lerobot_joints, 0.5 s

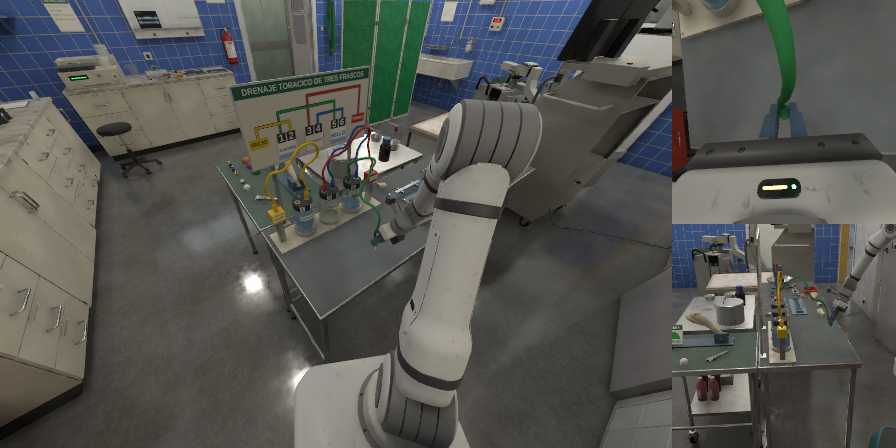R joints 23 27 122 57 36 -97, 534 -83 86, 32 39 -86, 47 -86 -22, 14. Torso joints 505. Base. Camera 5 139 700, 72 -10 -69, -14 -99 0
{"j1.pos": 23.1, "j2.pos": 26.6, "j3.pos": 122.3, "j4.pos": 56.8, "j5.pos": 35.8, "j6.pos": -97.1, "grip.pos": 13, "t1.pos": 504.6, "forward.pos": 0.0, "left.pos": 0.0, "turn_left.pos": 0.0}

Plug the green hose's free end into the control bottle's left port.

{"j1.pos": 11.5, "j2.pos": 19.7, "j3.pos": 119.3, "j4.pos": 63.3, "j5.pos": 34.9, "j6.pos": -95.5, "grip.pos": 0, "t1.pos": 504.5, "forward.pos": 0.2, "left.pos": 0.0, "turn_left.pos": 0.0}
